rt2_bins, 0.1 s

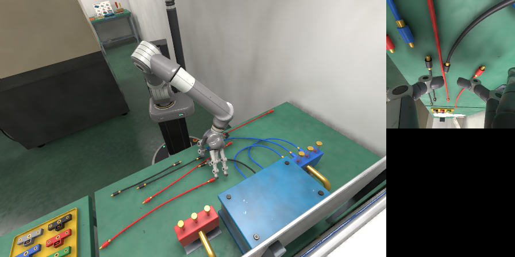R 515 174 59, 18 -42 -89, 93 38 2, 26, tips 0 -26 158, 30 124 157, 0 24 160, -30 125 157. Base. Camera 1047 119 811, -72 3 -70, 16 98 -12

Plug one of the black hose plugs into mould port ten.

0 126 127 127 128 129 124 212 128 128 128 128 128 128 128 128 128 128 128 128 128 128 128
